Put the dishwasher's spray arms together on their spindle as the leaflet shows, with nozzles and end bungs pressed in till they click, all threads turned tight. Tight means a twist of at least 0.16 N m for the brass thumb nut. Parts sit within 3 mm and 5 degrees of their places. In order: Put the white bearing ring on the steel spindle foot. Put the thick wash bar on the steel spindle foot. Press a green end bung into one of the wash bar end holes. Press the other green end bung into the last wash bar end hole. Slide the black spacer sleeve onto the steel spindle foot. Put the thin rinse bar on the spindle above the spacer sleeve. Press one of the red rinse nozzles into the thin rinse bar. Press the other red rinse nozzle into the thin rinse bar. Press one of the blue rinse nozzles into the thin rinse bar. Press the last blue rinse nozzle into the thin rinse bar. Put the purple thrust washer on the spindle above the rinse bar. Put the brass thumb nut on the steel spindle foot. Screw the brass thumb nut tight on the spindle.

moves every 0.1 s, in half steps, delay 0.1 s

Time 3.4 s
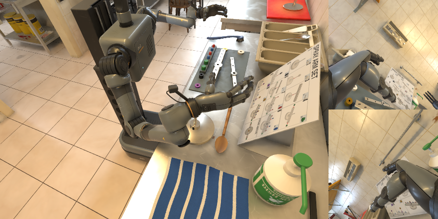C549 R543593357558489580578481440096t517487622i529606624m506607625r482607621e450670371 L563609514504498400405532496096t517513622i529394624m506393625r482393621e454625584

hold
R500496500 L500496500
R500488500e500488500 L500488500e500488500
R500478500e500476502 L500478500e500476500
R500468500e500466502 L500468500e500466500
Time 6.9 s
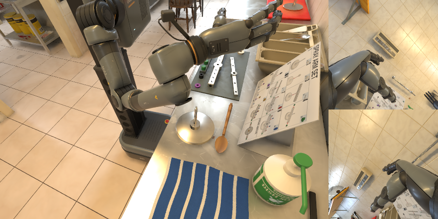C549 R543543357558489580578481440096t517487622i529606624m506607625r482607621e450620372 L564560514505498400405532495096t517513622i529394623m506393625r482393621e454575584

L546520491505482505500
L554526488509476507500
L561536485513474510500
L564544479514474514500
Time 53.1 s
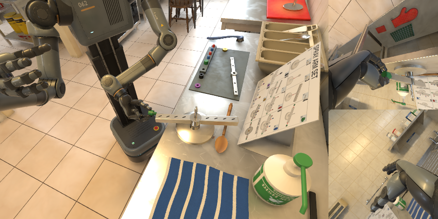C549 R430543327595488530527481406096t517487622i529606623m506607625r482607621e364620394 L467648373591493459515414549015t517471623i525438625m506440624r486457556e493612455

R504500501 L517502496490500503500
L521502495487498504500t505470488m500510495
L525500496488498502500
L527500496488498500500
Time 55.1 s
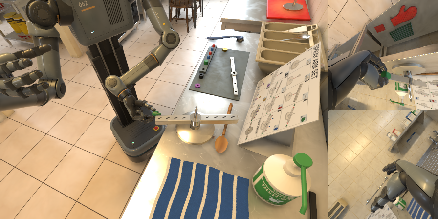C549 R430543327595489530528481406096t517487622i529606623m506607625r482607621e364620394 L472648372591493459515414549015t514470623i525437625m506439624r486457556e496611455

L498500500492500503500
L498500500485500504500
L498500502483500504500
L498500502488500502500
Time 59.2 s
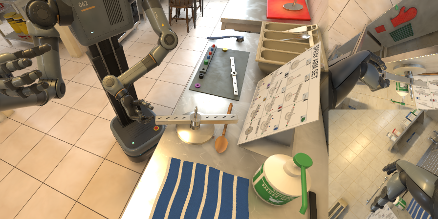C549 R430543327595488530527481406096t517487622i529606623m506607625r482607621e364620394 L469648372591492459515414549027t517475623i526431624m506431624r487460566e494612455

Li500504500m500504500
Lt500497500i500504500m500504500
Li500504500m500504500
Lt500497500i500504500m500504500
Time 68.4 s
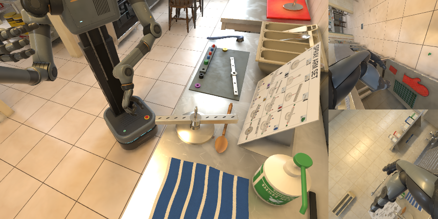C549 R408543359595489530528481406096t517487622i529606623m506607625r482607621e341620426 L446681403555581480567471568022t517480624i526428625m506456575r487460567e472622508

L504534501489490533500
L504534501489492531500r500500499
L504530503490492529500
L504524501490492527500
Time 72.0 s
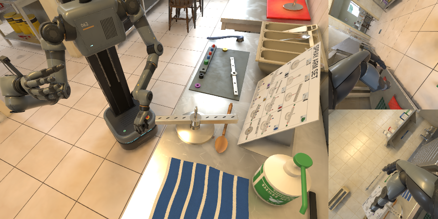C549 R408578359595488530528481406096t517487622i529606623m506607625r482607621e342654427 L446729403521594473563508577023t517481624i526427625m506456575r487460566e471658516

R500542500e500542502 L500542500e500540502
R500540500e500540500 L500538500e502540502
R500538502e500540498 L500538500e502540502
R500542502e500542500 L502542500e500542500
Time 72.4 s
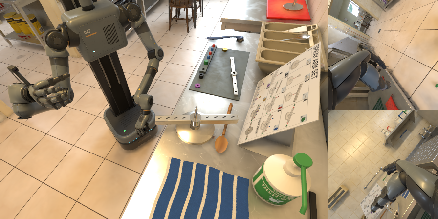C549 R408588359595488530528481406096t517487622i529606623m506607625r482607621e342664427 L445738403521594473563508577023t517481624i526427625m506456575r487460566e471667516

R500542500e500542500 L500542500e500542502
R500540500e500540498 L500538500e500542502
R500540500e500540500 L500542500e500542500
R500540500e500540500 L500542500e500540500
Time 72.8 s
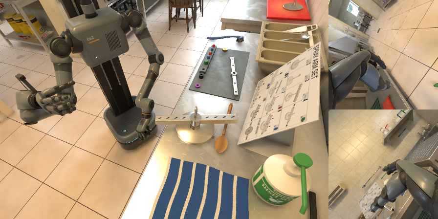C549 R408597359595488530528481406096t517487622i529606623m506607625r482607621e342673427 L446747403521594473563508577023t517481624i526427625m506456575r487460566e471676516

R502540500e500540500 L500540500e500540500
R500538500e500540498 L500538500e502540502
R500540500e500542500 L500540502e502542502
R500544500e500542502 L500542500e500542500
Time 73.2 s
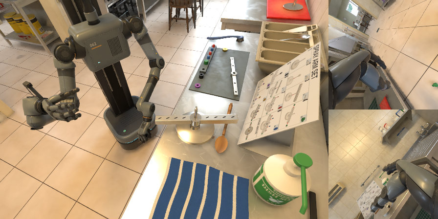C549 R408606359595488530528481406096t517487622i529606623m506607625r482607621e342682427 L446756403521594473563508577023t517481624i526427625m506456575r487460566e471685516

R500542500e500542500 L500542500e500542500
R500540500e500542500 L500540500e500542500
R500540500e500540500 L500540500e500540500
R500540502e500540500 L500542500e500540500
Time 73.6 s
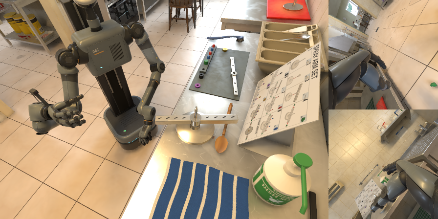C549 R408615359595488530528481406096t517487622i529606623m506607625r482607621e342691427 L446765403521594473563508577023t517481624i526427625m506456575r487460566e471695516

R500540502e498540500 L500540500e500540500
R500540500e500540500 L500540500e500540502
R500538500e500540498 L500538500e500540502
R500540500e500540500 L500540500e500542500
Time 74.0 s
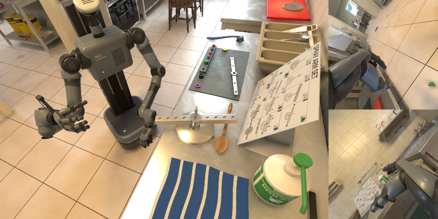C549 R408624359595489530528481406096t517487622i529606623m506607625r482607621e342700427 L446775403521594473563508577023t517481624i526427625m506456575r487460566e471703516

R500540500e500540500 L500540500e502540500
R500542500e500540500 L500542500e500540500
R500540500e500540500 L500540500e500540502
R500540500e500540500 L500540500e500540502
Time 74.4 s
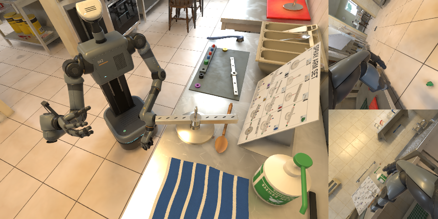C549 R408633359595489530528481406096t517487622i529606623m506607625r482607621e342709427 L446784403521594473563508577023t517481624i526427625m506456575r487460566e471712516

R500536500e500538498 L500536500e502540502
R500530500e499536494 L500530500e504540503
R500522500e499530492 L500522500e506532503
R500516502e499520496 L500516502e504522503
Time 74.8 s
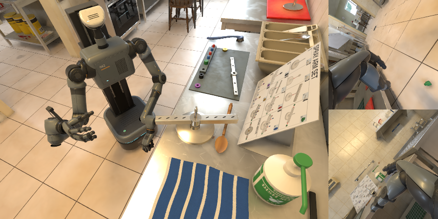C549 R408641359595488530528481406096t517487622i529606623m506607625r482607621e342717426 L446791403521594473563508577023t517481624i526427625m506456575r487460566e471721516

R500510502e500510500 L500510500e500510500
hold
hold
hold
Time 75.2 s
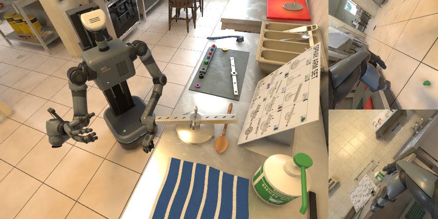C549 R408643359595489530528481406096t517487622i529606623m506607625r482607621e341720426 L446794403521594473563508577023t517481624i526427625m506456575r487460566e472724516

R500504500 L498504500
R500510500e500510500 L498510500e500510500
R500518500e500518498 L500518500e502520502
R500526500e500526498 L502526500e502528502
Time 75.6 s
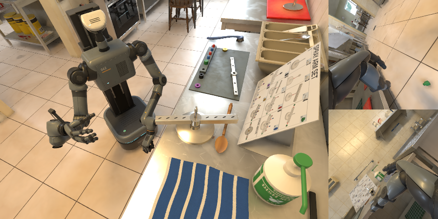C549 R408645359595488530528481406096t517487622i529606623m506607625r482607621e342721426 L445795403521594473563508577023t517481624i526427625m506456575r487460566e471725516

R500532500e500534500 L500534500e500534502
R500542500e500540502 L500542500e500540500
R500548500e499544504 L500548500e498542500
R500552500e501546508 L500552500e496542499
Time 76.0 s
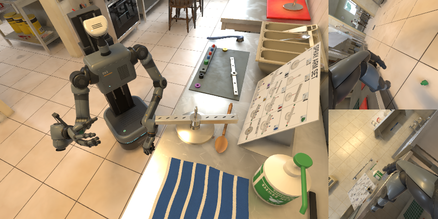C549 R408653359595489530528481406096t517487622i529606623m506607625r482607621e342728426 L446804403521594473563508577023t517481624i526427625m506456575r487460566e471732516

R500546500e501544504 L500546500e498542500
R500544500e500542502 L500542500e500542500
R500542500e500542500 L500542500e500542502
R500542500e500542500 L500542500e500542502
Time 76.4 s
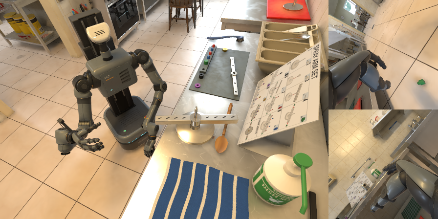C549 R408663359595489530528481406096t517487622i529606623m506607625r482607621e342738427 L446814403521594473563508577023t517481624i526427625m506456575r487460566e471742516

R500538500e500540498 L500540500e502542502
R500540500e500542500 L500540502e502542502
R500544500e500542502 L500542500e500542500
R500542500e500542502 L500542500e500542500
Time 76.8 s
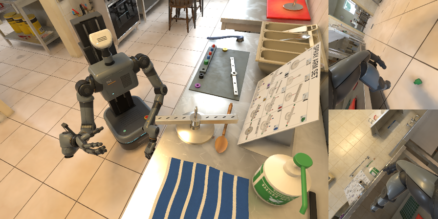C549 R408672359595489530528481406096t517487622i529606623m506607625r482607621e342747427 L446823403521594473563508577023t517481624i526427625m506456575r487460566e471751516

R502542500e500542500 L500542500e500540500
R500540502e500540500 L502540500e500540502
R500538500e500540500 L502538500e500540502
R500540500e500540500 L498540500e500540500
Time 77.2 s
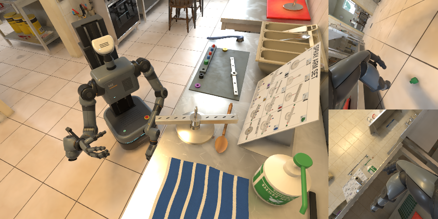C549 R408681359595489530528481406096t517487622i529606623m506607625r482607621e342756427 L446831403521594473563508577023t517481624i526427625m506456575r487460566e471760516

R500540500e500540500 L500540500e502540500
R500540500e500540500 L500540500e500540500
R500536500e500538498 L500538500e500540502
R500538500e500540500 L500540500e500540500
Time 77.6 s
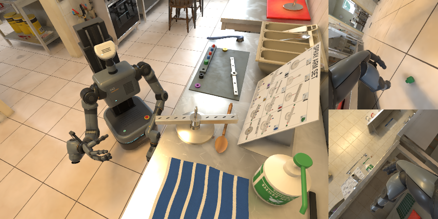C549 R408690359595488530528481406096t517487622i529606623m506607625r482607621e342765427 L446841403521594473563508577023t517481624i526427625m506456575r487460566e471769516

R500540500e500540500 L500538500e502540500
R500542500e500542502 L500540500e500540500
R500542500e500540502 L500542500e500540500
R500540500e500540500 L500540500e500540500
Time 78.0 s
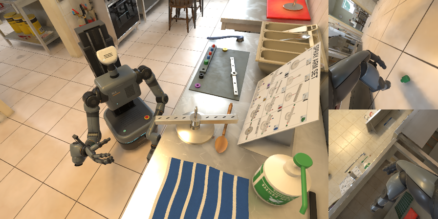C549 R408699359595488530528481406096t517487622i529606623m506607625r482607621e342774427 L446850403521594473563508577023t517481624i526427625m506456575r487460566e471778516

R500538502e500540500 L500538500e500540502
R500538502e500540498 L500538500e500540502
R500536500e498540498 L500538500e502540502
R500532500e499536494 L500532500e504540503
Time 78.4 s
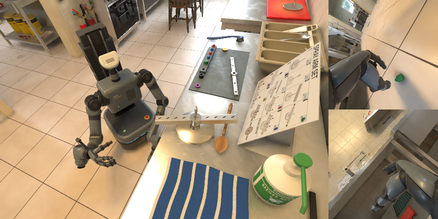C549 R408707359595489530528481406096t517487622i529606623m506607625r482607621e342783427 L446857403521594473563508577023t517481624i526427625m506456575r487460566e471787516

R500524500e499530492 L500524500e504534503
R500514500e499518496 L500516500e502520502
R500506500e500506500 Le500506500
hold
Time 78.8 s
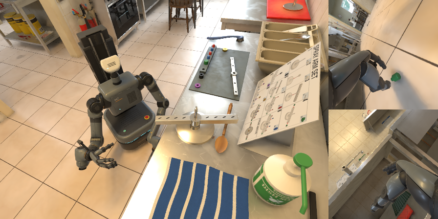C549 R408712359595489530528481406096t517487622i529606623m506607625r482607621e341789426 L446863403521594473563508577023t517481624i526427625m506456575r487460566e472794517

hold
hold
hold
Le508498497
Le524488491
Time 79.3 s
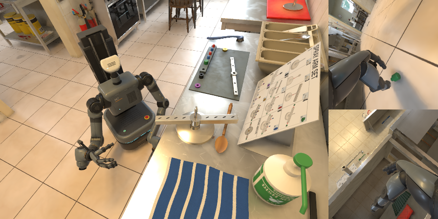C549 R408712359595488530528481406096t517487622i529606623m506607625r482607621e341789426 L446863403521594473563508577023t517481624i526427625m506456575r487460566e472793516

Le535480485
L502500498e537476481
L502508500e522484485
L502524500500498502500e499498492
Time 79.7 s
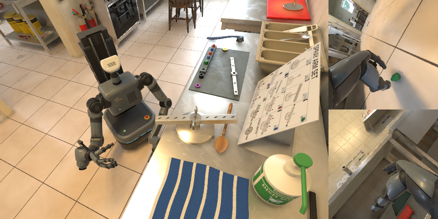C549 R408712359595488530528481406096t517487622i529606623m506607625r482607621e341789426 L446863403522594473563508577023t517481624i526427625m506456575r487460566e478790514

L500536500e485508494
L498540502e479510493
L500538502e479508493
L500532500e483506491
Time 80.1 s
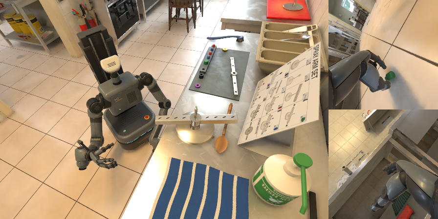C549 R408712359595489530528481406096t517487622i529606623m506607625r482607621e341789426 L446871403521594473562508578023t517481624i526427625m506456575r487460566e476791512

L500522500e491504495
Le496502497
L500502502
hold
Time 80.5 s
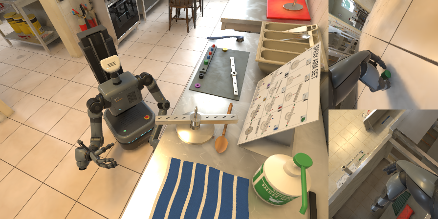C549 R408712359595488530528481406096t517487622i529606623m506607625r482607621e341789426 L445875403521594473562508578023t517481624i526427625m506456575r487460566e474791510

Lt500494500i499506500
hold
Lt500495500i499506500
Lt500495500i499506500
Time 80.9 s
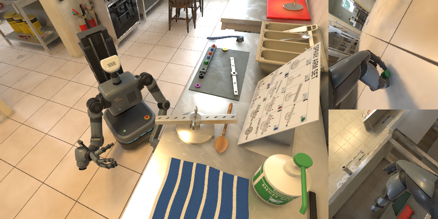C549 R408712359595489530528481406096t517487622i529606623m506607625r482607621e341789426 L445875404521594473562508578016t517476624i525432625m506456575r487460566e473792511

Lt500496500i499506500
Lt500496500i499506500
Lt500494499i499507498m500500499
Lt502480494i498520492m500500497r500500498
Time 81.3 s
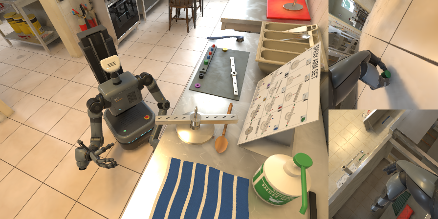C549 R408712359595488530528481406096t517487622i529606623m506607625r482607621e341789426 L445875404521594473562509578010t516473624i525437626m506456575r487460566e473792511

Lt504467487i497531484r500500497
Lt506464484i497533482m500500497r500500497
Lt508463484i497535481m500500497r500500497
Lm500500497r500500497
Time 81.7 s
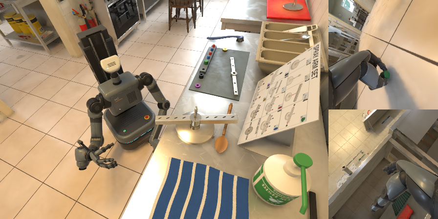C549 R408712359595488530528481406096t517487622i529606623m506607625r482607621e341789426 L446875404521594473562508578006t511470623i525438625m506456572r487460563e473792511

Lt512465485m500500497r500500497
Lm500500497r500500497
hold
Lt513465484i497535480m500500497r500499498
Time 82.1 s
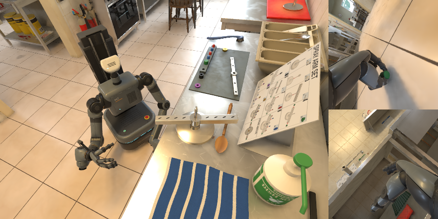C549 R408712359595488530528481406096t517487622i529606623m506607625r482607621e341789426 L445875404521594473562508578006t511470623i525439625m506456568r487460559e473792511

hold
L502500498
Lt513465484m500499498r500499498
hold
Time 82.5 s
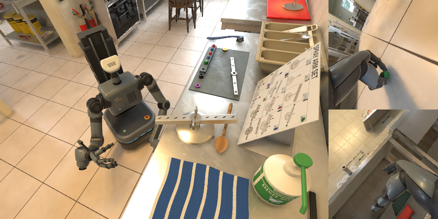C549 R408712359595488530528481406096t517487622i529606623m506607625r482607621e341789426 L446875403521594473562508578006t511470623i525439625m506456565r487459558e474791510

hold
L500482498
L500464498
L500454500t513464484r500499500
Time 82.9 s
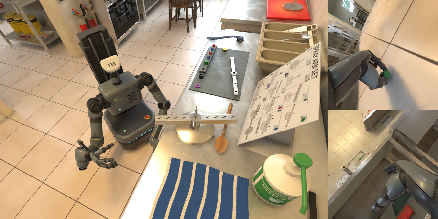C549 R408712359595488530528481406096t517487622i529606623m506607625r482607621e341789426 L446872403521594473562509578007t512470623i525439625m506455564r487458556e474791511

L500454500
L500462500
L500474500
L500486500
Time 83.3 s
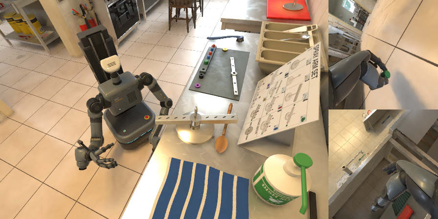C549 R408712359595488530528481406096t517487622i529606623m506607625r482607621e341789426 L446863403521594473562509578007t514471623i525439625m506455564r486457556e479789513

hold
Lt512464483
hold
hold
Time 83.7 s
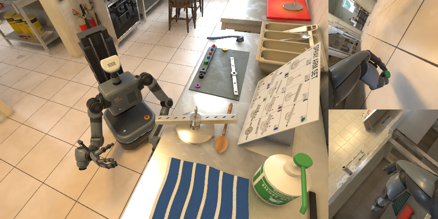C549 R408712359595488530528481406096t517487622i529606623m506607625r482607621e341789426 L446862403521594473562508578008t515471623i525439625m506455564r486457556e480788513

R500496500 L500496500e502494498
R500490500 L500490500e502488498
R500484500e500484500 L500484500e500484500
R500478500e500478500 L500478500e500478500
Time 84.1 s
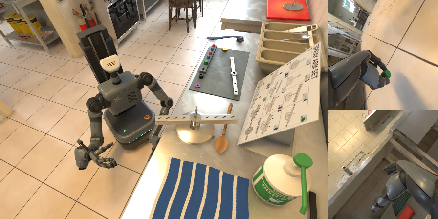C549 R408711359595488530528481406096t517487622i529606623m506607625r482607621e341788426 L446861403521594473562508578008t517472623i525439625m506455564r486457556e481787513

R500472500e500472502 L500472500e500470500
R500466502e500466502 L500466500e500464500
R500460502e500462500 L500460500e500460500
R500454500e501458496 L500454500e502458500
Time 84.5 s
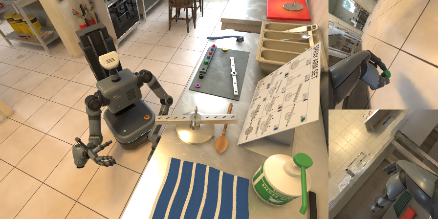C549 R408704359595488530528481406096t517487622i529606623m506607625r482607621e341782426 L446854403521594473562508578008t517472623i525439625m506455564r486457556e481781513

R500448500e499454494 L500448500e504456501
R500450500e499454494 L500448500e504456501
R500456500e500458500 L500456500e502458500
R500458500e500458500 L500460500e500458500
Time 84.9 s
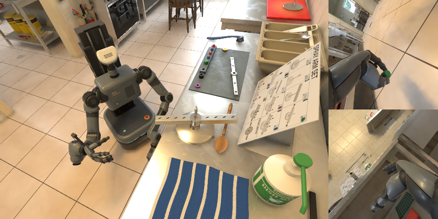C549 R408693359595489530528481406096t517487622i529606623m506607625r482607621e341772425 L446843403521594473562509578008t517472623i525439625m506455564r486457556e481771513

R500460500e500458502 L500460500e500458500
R500460500e500460502 L500458500e500458500
R500460500e500460500 L500458500e500458500
R500460500e500460500 L500460500e500460500
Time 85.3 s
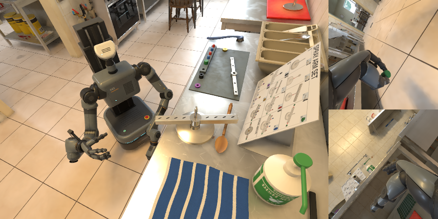C549 R408684359595489530528481406096t517487622i529606623m506607625r482607621e341763425 L446834403521594473562508578008t517472624i525439625m506455564r486457556e481762513

R500458502e500460500 L500460500e500460500
R500460500e500460500 L500460500e500460500
R500462500e500460502 L500462500e498460500
R500460500e500458500 L502460500e500460500
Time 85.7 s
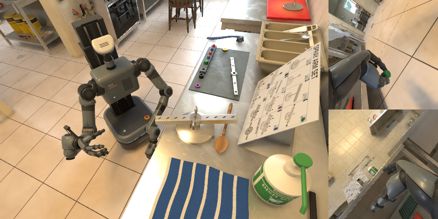C549 R408675359595489530528481406096t517487622i529606623m506607625r482607621e341754425 L446825403521594473562508578008t517472624i525439625m506455564r486457556e481753513

R500458500e500460500 L500458500e500460500
R500458500e500460500 L500460500e500460500
R500458500e500458500 L500458500e500458500
R500458502e500458500 L500458500t508463483e500458500
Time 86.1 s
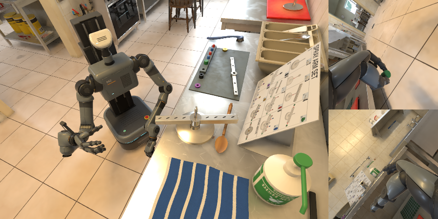C549 R408666359595488530528481406096t517487622i529606623m506607625r482607621e341745425 L446816403521594473562508578008t517472624i525439625m506455564r486457556e481744513

R500460502e500460500 L500458500e500460500
R500462500e500462500 L500460500e500460500
R500460500e500460500 L500462500e500460500
R500460500e502460500 L500462500e498460500
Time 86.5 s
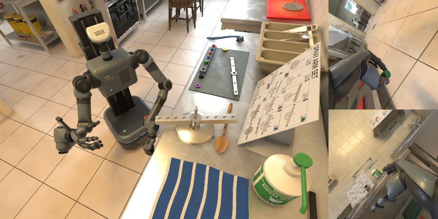C549 R408657359595489530528481406096t517487622i529606623m506607625r482607621e341736425 L446807403521594473562508578008t517471623i525439625m506455564r486457556e481735513

R500458500e500458500 L500458500e500460500
R500458500e500460500 L500458500e500458500
R500458500e500458500 L500458500e502458500
R500460500e500460500 L500460500e500460500
